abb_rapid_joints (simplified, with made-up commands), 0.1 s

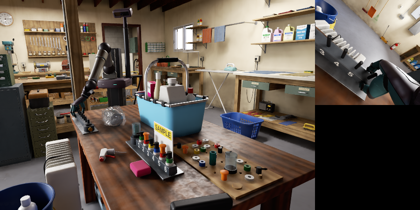R joints -18 60 -17 83 -46 22 99, 667 -7 29, 1 1 -100, 70 -72 0, 29, tips 24 30 124, 23 74 125, 6 73 125, -10 40 59, -21 40 53. Torso joints 677. Base. Camera 2048 817 435, -96 -17 -22, -17 99 -3
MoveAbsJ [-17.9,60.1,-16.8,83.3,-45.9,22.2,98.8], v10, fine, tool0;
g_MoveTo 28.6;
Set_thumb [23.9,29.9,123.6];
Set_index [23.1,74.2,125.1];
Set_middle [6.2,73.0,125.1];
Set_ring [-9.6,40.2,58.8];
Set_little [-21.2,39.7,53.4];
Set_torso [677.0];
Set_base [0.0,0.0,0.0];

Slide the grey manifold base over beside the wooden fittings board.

MoveAbsJ [-19.3,57.6,-21.4,91.8,-48.8,17.8,103.9], v400, fine, tool0;
g_MoveTo 13.8;
Set_thumb [22.6,74.4,97.5];
Set_index [20.8,48.3,116.9];
Set_middle [5.2,46.7,113.7];
Set_ring [-9.7,40.7,57.5];
Set_little [-21.1,40.6,52.1];
